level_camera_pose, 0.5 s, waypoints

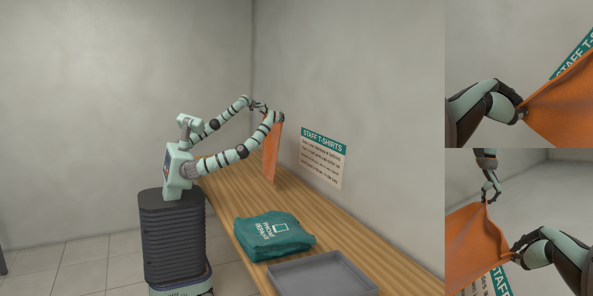R 388 444 1933, 43 72 55, 22 -67 71, 0, tips 13 39 103, 21 48 105, 3 42 102. L 311 443 2181, 45 86 25, -82 51 -26, 0, tips 14 -34 103, 17 -47 105, 4 -46 104. Base. Camera 960, 0 31 95, 100 1 0
R597611733543572555522433571000t500500500i500500500m500500500 L578611795545586525418551474000t500500500i500500500m500500500 B500500500

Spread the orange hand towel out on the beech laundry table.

R589623731t502516492i495487494m500498499 L570623793545586525418551474000t502481491i500512495m500505498 B500501500
